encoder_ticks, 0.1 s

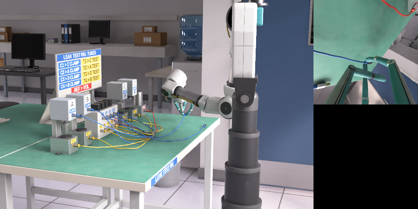R joints 2 0 28 102 -38 -85 63, 325 -622 44, -5 -66 -75, -5 -74 67, 36, tips 0 53 154, 9 1 198, -11 3 198. Torso joints 467. Base. Camera -22 1854 562, 20 -96 -18, -98 -20 0
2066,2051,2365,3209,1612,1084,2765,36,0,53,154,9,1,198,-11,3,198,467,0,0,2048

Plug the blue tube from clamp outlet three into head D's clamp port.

2065,2056,2358,3230,1624,1077,2734,21,0,53,154,0,-1,195,-2,1,196,467,0,0,2048
